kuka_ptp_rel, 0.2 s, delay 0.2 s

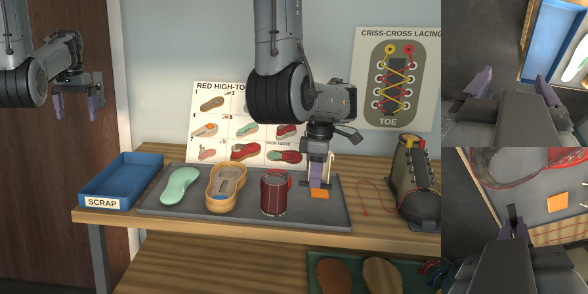R joints -19 2 26 98 -48 -77 -59, 277 -366 108, 1 0 -100, 99 -14 1, 15. L joints -9 -2 13 111 2 -101 -15, 366 328 225, 0 0 -100, 0 -100 0, 94. Torso joints 771. Base. Camera -682 -280 548, 92 16 -35, 17 -99 0

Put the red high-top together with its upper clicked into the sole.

R: PTP_REL {A1 -0.64, A2 2.30, A3 -12.01, A4 0.99, A5 12.51, A6 -1.02, A7 15.84}
R: GRIP(11.3)
L: PTP_REL {A1 0.14, A2 0.06, A3 0.08, A4 -0.06, A5 -0.01, A6 -0.04, A7 -0.06}
